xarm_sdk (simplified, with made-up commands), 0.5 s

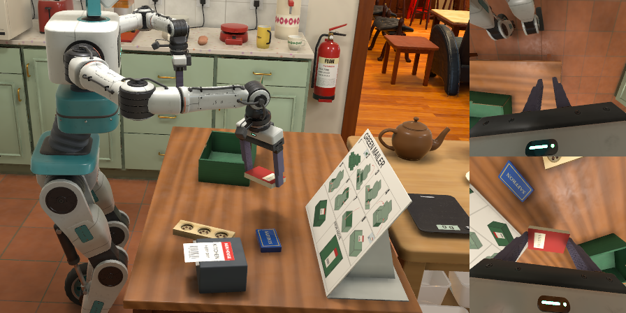R 552 -431 927, 18 16 -97, -63 77 0, 99. L 357 219 947, 4 0 -100, 0 100 0, 26. Base. Camera 221 -1794 1614, 16 90 -41, 99 -15 5
right.set_servo_cartesian([551.9, -430.8, 927.3, 179.8, 14.0, -140.7])
right.set_gripper_position(660)
left.set_servo_cartesian([357.0, 219.2, 947.1, -180.0, 2.0, -179.8])
left.set_gripper_position(170)
base.move(0.0, 0.0, 0.0)

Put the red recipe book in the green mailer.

right.set_servo_cartesian([448.3, -356.3, 929.0, 179.9, 13.7, -159.0])
right.set_gripper_position(621)
left.set_servo_cartesian([356.5, 219.4, 947.4, -180.0, 2.1, -179.7])
base.move(-0.1, 0.0, 0.0)
